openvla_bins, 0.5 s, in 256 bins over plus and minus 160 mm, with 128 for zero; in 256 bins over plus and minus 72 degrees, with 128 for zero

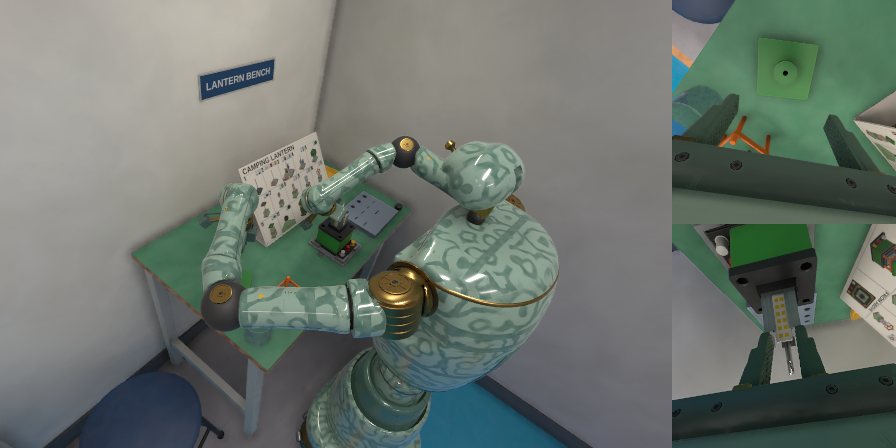R 3 -34 1148, 26 17 95, -81 -49 31, 26. L -277 87 971, -20 71 68, 4 -68 73, 96. Base. Camera 923, 20 -71 -67

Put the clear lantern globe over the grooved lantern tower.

144 92 110 125 126 129 60 169 184 78 133 107 108 224 128 128 128
